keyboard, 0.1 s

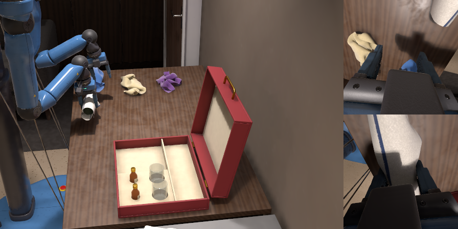R -379 1073 1785, 10 99 2, 99 -10 12, 56. L -345 1029 2002, 20 98 3, -97 20 -12, 70. Base. Camera 1172, 1 53 85, 100 -1 0

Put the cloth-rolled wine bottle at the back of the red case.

R> d14 r1 s8 x10
